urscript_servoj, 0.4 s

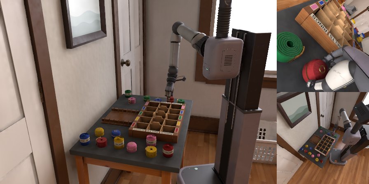R joints 143 61 -40 121 -122 25 -4, 236 -298 33, 0 0 -100, 53 85 0, 28, tips 13 11 105, 13 66 105, 5 37 58, -9 34 53. Torso joints 765. Base. Camera 659 1192 679, -12 -92 -36, -99 14 -2
servoj([2.5001, 1.0650, -0.7008, 2.1152, -2.1248, 0.4367, -0.0694])
rq_move(167)
set_thumb([0.013, 0.011, 0.105])
set_index([0.013, 0.066, 0.105])
set_middle([0.005, 0.037, 0.058])
set_ring([-0.009, 0.034, 0.053])
set_torso([0.765])
set_base([0.000, 0.000, 0.0000])

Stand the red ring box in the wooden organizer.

servoj([2.6598, 0.8074, -0.7321, 2.2802, -2.0632, 0.4744, 0.0718])
rq_move(214)
set_thumb([0.013, 0.025, 0.102])
set_index([0.014, 0.051, 0.103])
set_middle([0.005, 0.037, 0.054])
set_ring([-0.009, 0.034, 0.050])
set_base([0.000, 0.000, -0.0001])
